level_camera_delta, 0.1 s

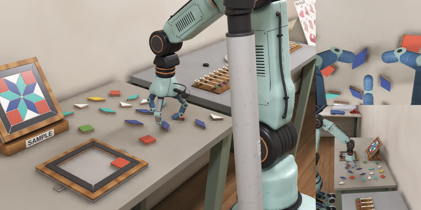R 47 555 1141, 3 100 0, -98 3 -20, 50, tips 0 -33 134, 29 16 134, -28 16 134. Base. Camera 597, 2 40 91, 100 -5 0

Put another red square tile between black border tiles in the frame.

R525500551501499501500t500500499i500500500m500500500 B500500500
